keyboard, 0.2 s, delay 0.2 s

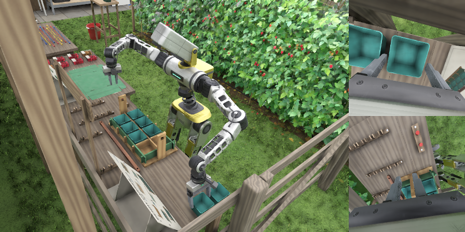R -367 862 1457, 0 100 0, 89 0 46, 28. L 164 1038 701, 14 97 -19, -81 0 -59, 95. Base. Camera 1105, 2 61 79, 100 -4 0

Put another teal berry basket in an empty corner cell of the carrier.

L> x6
